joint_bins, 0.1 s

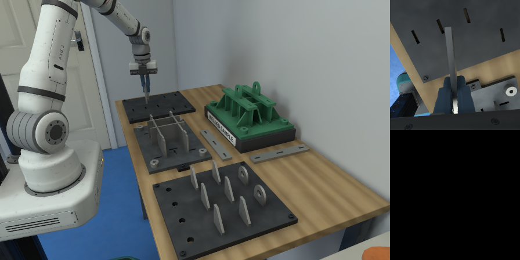R joints -56 27 101 0 53 -26, 360 439 122, 0 0 -100, 99 -14 0, 6. Torso joints 484. Base. Camera 337 -709 527, 17 86 -48, 98 -22 -3

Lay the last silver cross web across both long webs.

135 121 137 129 127 139 0 128 128 128 128
